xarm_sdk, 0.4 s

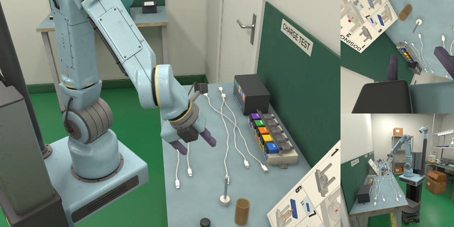R 187 -360 1071, 50 -31 -81, -39 75 -53, 72. Base. Camera -250 -754 1525, 53 65 -54, 76 -65 -3
arm.set_servo_cartesian([186.7, -360.4, 1071.1, -146.8, 14.7, -142.9])
arm.set_gripper_position(850)
base.move(0.0, 0.0, 0.0)

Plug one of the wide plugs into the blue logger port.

arm.set_servo_cartesian([257.2, -332.9, 1054.5, -147.5, 7.6, -126.4])
base.move(-0.1, -0.1, 0.0)
